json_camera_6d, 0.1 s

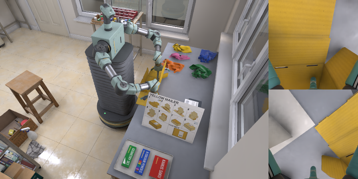R 160 133 1547, 0 73 68, 3 -68 73, 142, tips 0 -109 127, 96 55 129, -95 55 129. L 269 -156 1848, 20 62 76, 95 -32 1, 142, tips 0 109 127, 96 -55 128, -96 -55 128. Base. Camera 2036, -3 -67 -75
{"right": {"position": [0.160, 0.133, 1.547], "rotation": [-1.000, -0.021, 0.019, 0.029, -0.680, 0.733], "gripper": 0.142, "thumb": [0.000, -0.109, 0.127], "index": [0.096, 0.055, 0.129], "middle": [-0.095, 0.055, 0.129]}, "left": {"position": [0.269, -0.156, 1.848], "rotation": [-0.248, -0.718, 0.650, 0.948, -0.317, 0.012], "gripper": 0.142, "thumb": [0.000, 0.109, 0.127], "index": [0.096, -0.055, 0.128], "middle": [-0.096, -0.055, 0.128]}, "base": [0.000, 0.000, 0.000]}

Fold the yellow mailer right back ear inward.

{"right": {"position": [0.163, 0.131, 1.549], "rotation": [-1.000, -0.022, 0.019, 0.029, -0.680, 0.733], "gripper": 0.142, "thumb": [0.000, -0.110, 0.127], "index": [0.095, 0.054, 0.129], "middle": [-0.096, 0.056, 0.128]}, "left": {"position": [0.269, -0.151, 1.859], "rotation": [-0.247, -0.732, 0.635, 0.942, -0.334, -0.019], "gripper": 0.142, "thumb": [0.000, 0.109, 0.127], "index": [0.085, -0.053, 0.136], "middle": [-0.085, -0.055, 0.135]}, "base": [0.000, 0.000, 0.000]}
